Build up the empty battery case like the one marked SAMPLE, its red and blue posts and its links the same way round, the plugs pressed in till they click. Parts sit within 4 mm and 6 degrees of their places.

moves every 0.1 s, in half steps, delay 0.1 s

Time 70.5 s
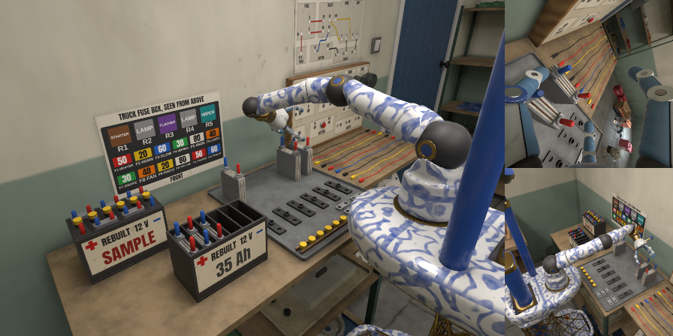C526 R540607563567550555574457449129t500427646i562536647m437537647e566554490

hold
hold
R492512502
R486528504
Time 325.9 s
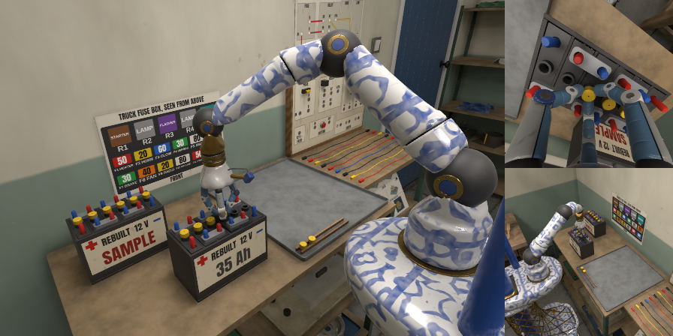C526 R476618429505600499423503436017t500483646i515508645m486507645e546519427

Rt500499500i501500500m499500500
Rt500499500i501501500m499501500
Rt500498500i502501500m498501500
Rt500497500i502501500m498501500
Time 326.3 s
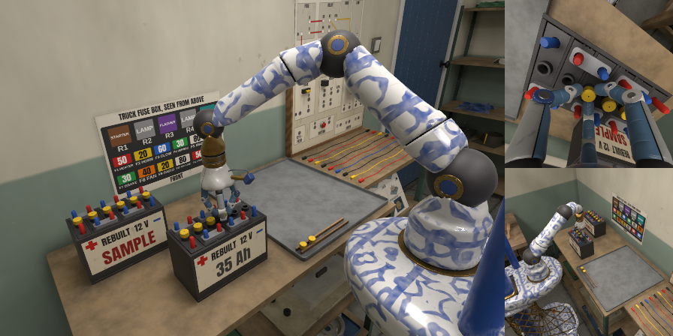C526 R476619429505600500423503436021t500481646i517509645m485508646e546520427

Ri502502500m497502500
R500498500i501501500m497502500
R500488500t500498500i502501501m497502501
R500474500501500502500i502501501m497502501
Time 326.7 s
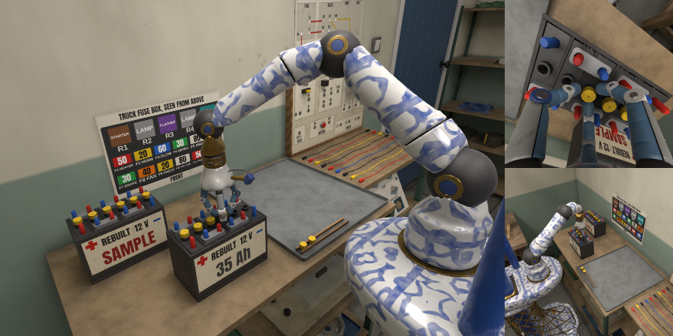C526 R476619429505600500423504436027t500478646i518510645m482510646e546520427

R501466502501500506500
R503468501502500508500t500499500i501501500
R502480499501500506500i501501500
R499492498
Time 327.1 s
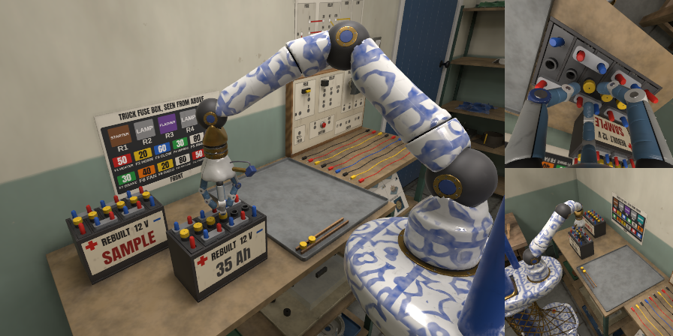C526 R476612429501600501423501436031t500476646i520511646m480511646e549516426

hold
hold
R530500508t500498500i502501500m498501500
R560498516
R586496524e564464506
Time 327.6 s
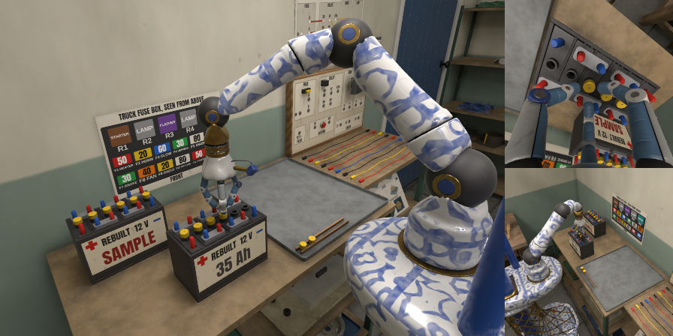C526 R479612430500600500423500436032t500476646i521512646m479512646e552514426

R598498527e574462503
R606498528
R606500528
R603510527
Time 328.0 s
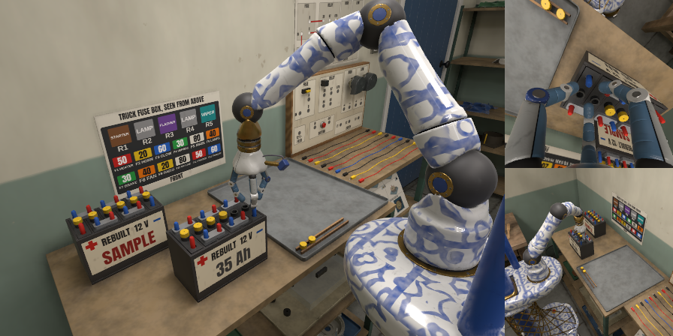C526 R499612435499600501423500436036t500474646i522513646m478513646e567505426

R599524529
R589548525
R575570520
R566584518501500497500
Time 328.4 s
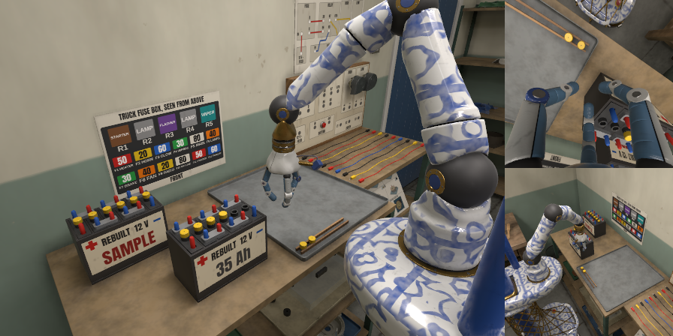C526 R520617441499600500423499436036t500474646i523513646m478513646e579500425

R559588517
R556590516
R555588514
R547576511
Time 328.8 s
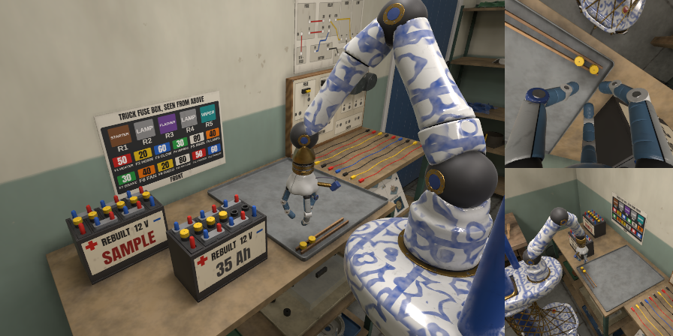C526 R534637444500600500423500436036t500474646i523513646m478513646e578506433

R533554509
R520530504e491516513
hold
hold
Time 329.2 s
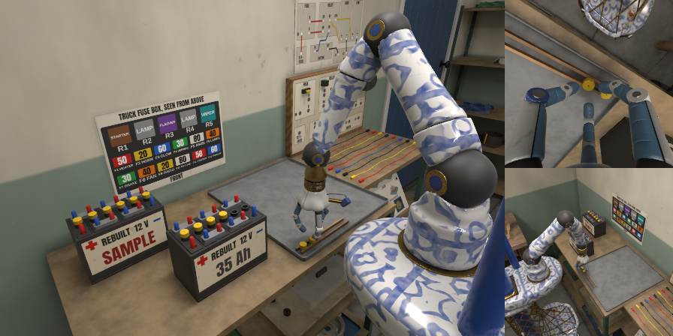C526 R541649446500600500423500436036t500474646i523513646m478513646e574512438

hold
hold
hold
R500514500
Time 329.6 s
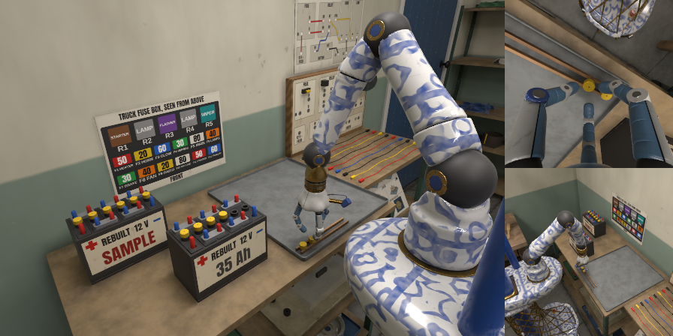C526 R542649446500600500423501436036t500474646i523513646m478513646e574512438

R502528499499500503500
R502530499
R502524499
R500514500
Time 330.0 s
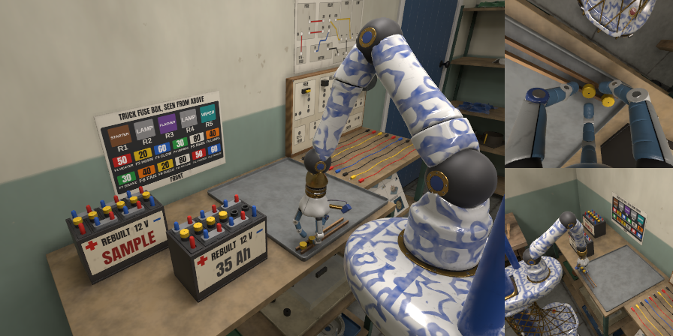C526 R542655446499600500423499436036t500474646i523513646m478513646e571515440

hold
hold
hold
Rt500505500i496498500m505498500
Rt500511500i491495500m510495500
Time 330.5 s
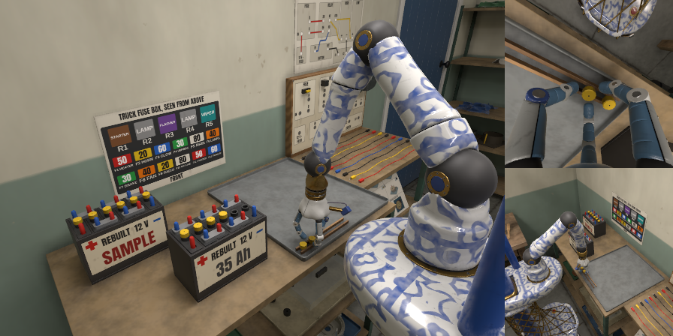C526 R542656446499600500423499436036t500474646i523513646m478513646e569516440

Rt500511500i490495500m510494500
Rt500511500i490494500m510494500
Rt500502499i497499499m503498498
Rt500505496i493496495m508495494
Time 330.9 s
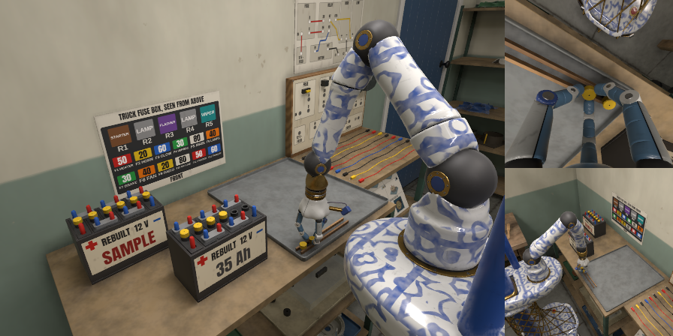C526 R542656446499600500423499436019t500483648i516509648m485509648e569516440

R500502500t500509493i488493491m514492490
Rt500511494i486492491m515492491
Rt500510495i487493493m514492493
hold
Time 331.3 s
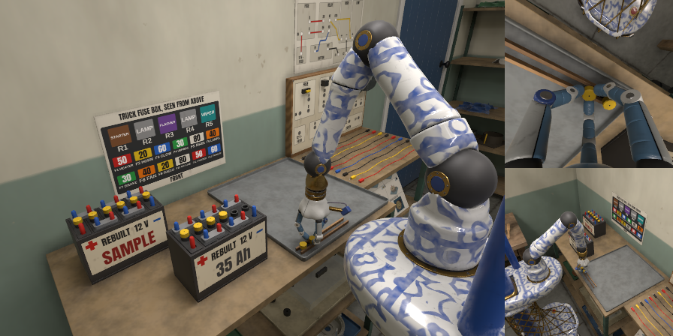C526 R542656446499600500423499436018t500483646i515508646m485508646e569516440

R500498500
R500494500
R500488500
R500482500
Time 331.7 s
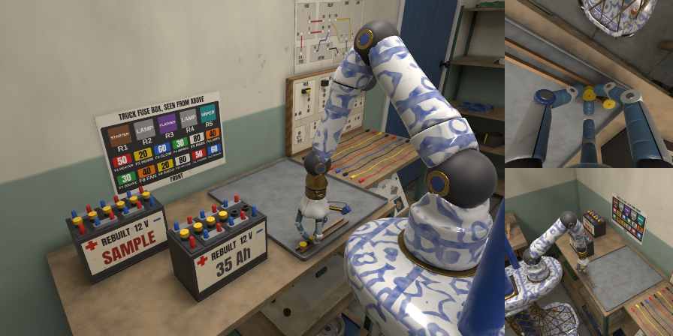C526 R542655446499600500423499436018t500483646i515508646m485508646e569516440

R500476500
R500470500
R499460498
R496446500
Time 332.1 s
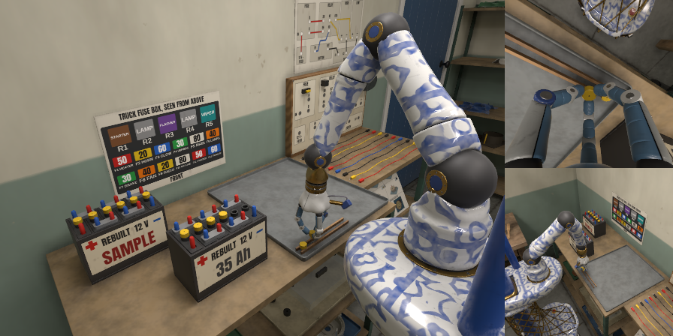C526 R542649446499600500423499436018t500483646i515508646m485508646e574513438

R483432497t500510495i487493493m514492492
R465422492t500512494i485492491m516491490
R451416490
R442416489i485492492
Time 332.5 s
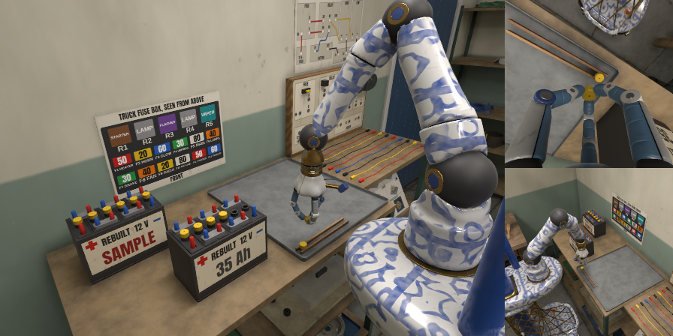C526 R537634445499600500423500436018t500484645i515508645m486508646e581505432

R438418489
R435422488
R427428485
R417442483
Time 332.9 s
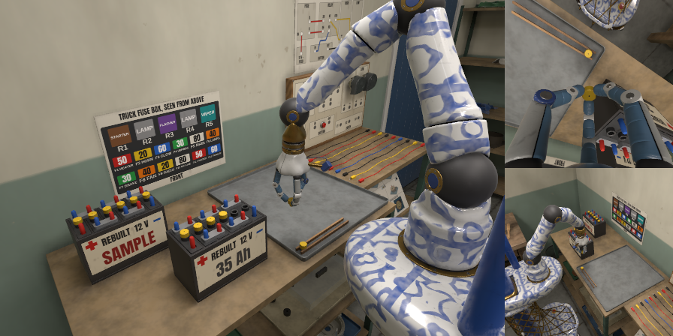C526 R523616443499600501423500436018t500484645i515508645m486508646e582500425

R408460481
R402476483499500498500
R399490482
R399502481
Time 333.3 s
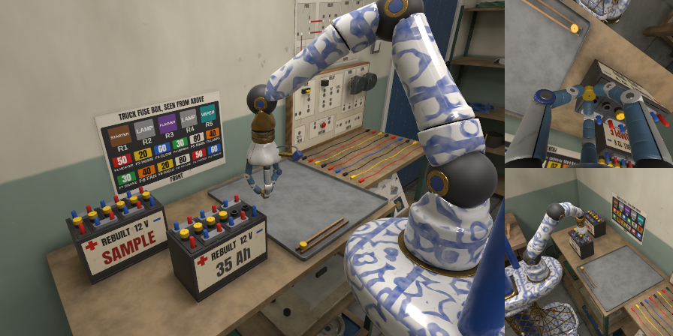C526 R506608439500600500423500436018t500484645i515508645m486508646e573502425

R410506482
R427506485
R454504490
R480502496
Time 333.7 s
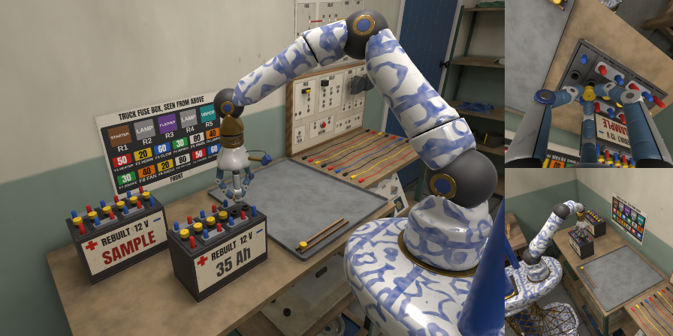C526 R485609435501600500423501436018t500484645i515508645m486508646e558511428

hold
hold
R501514502499500498500e497512512
R501530502498500496500
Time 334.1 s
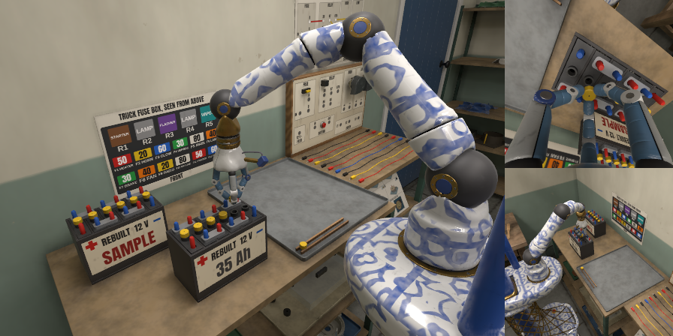C526 R484610435501600500423501436018t500484645i515508645m486508646e556512428

R501534502498500496500
R501526502
R501520502499500498500
R500518500
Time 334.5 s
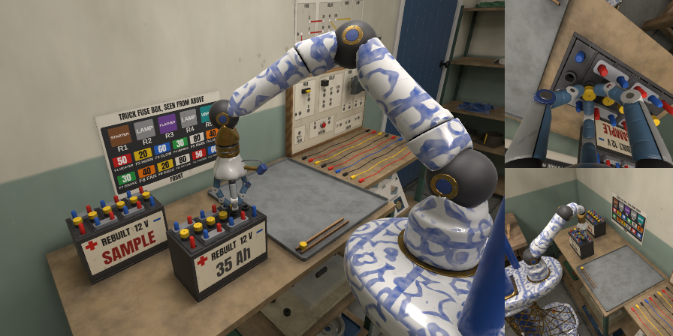C526 R484616436503600499423502436018t500484645i515508645m486508646e554516430

R500518500
R502520499
R502524499
R500530500
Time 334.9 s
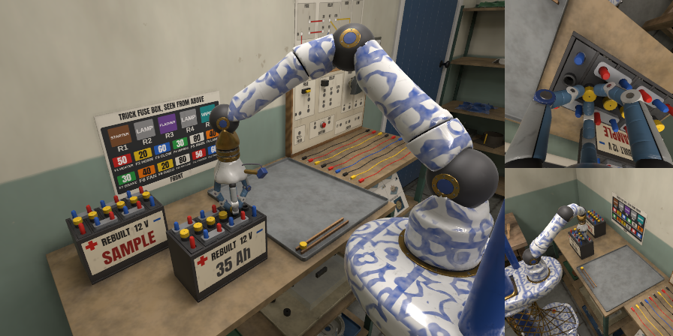C526 R484619436503600499423502436017t500484645i515508645m486508645e553517431

R500528500
hold
hold
hold
R500510500
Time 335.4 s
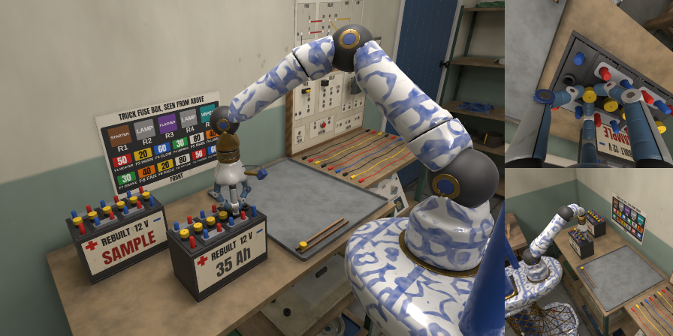C526 R484620436503600499423502436017t500484645i516507645m487507643e552518431

R500498500
R500494500
R500492500
R500492500
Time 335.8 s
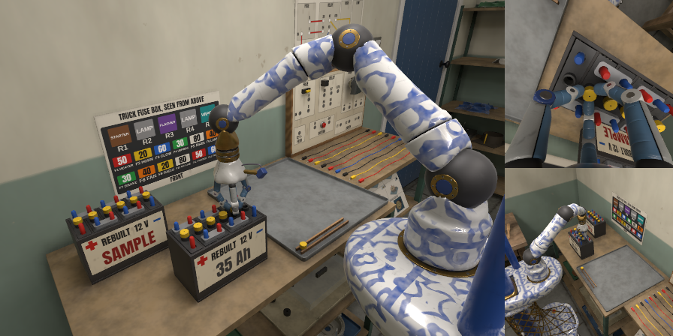C526 R484619436504600499423502436018t500484645i516508646m486508644e553517431

hold
hold
hold
R500502500t500506498i491496496m508496497
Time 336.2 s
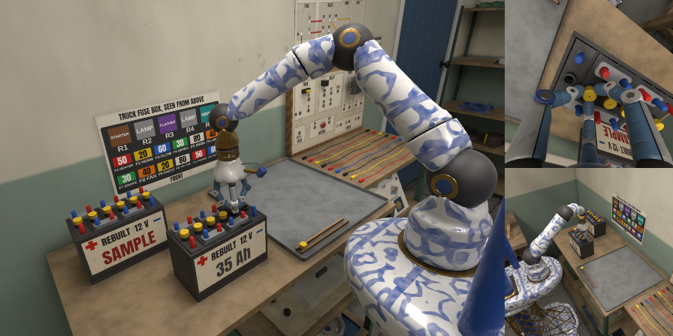C526 R484618436504600499423502436018t500484645i516508646m486508644e553517431

R500508500t500500499i499500500m501500500
Rt500499500i501500500m499500500
Rt500499500i501501500m498501500
Rt500498500i502501500m498501500
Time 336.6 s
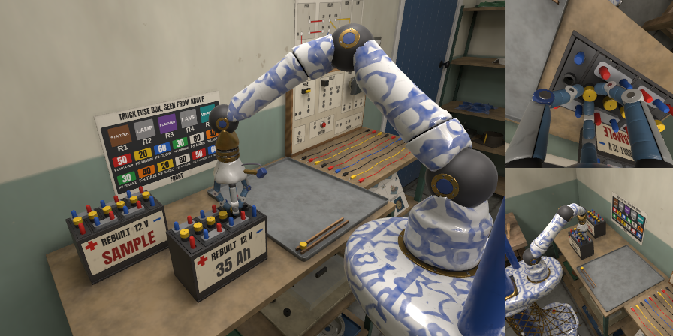C526 R484619436503600499423502436021t500482645i518508646m485508645e553517431

Rt500498500i502502500m498502500
Rt500498500m498501500
R500498500t500498500m498501500
R500488500t500497500i501502500m497501501
R500474500501500502500m497502501
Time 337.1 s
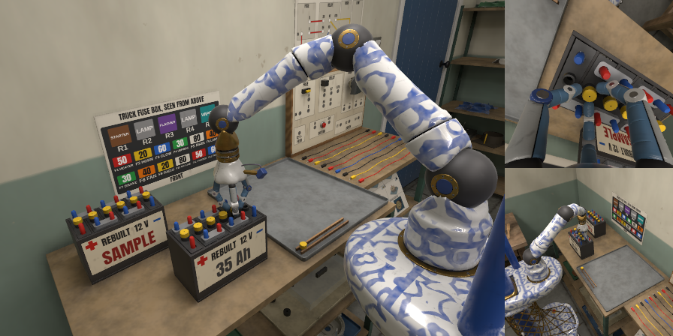C526 R484619436504600499423502436026t500479646i520510646m482510645e553517431

R502468499502500504500t500497501
R503468501503500505500m498501501
R503478501m499501501
R500492500501500502500
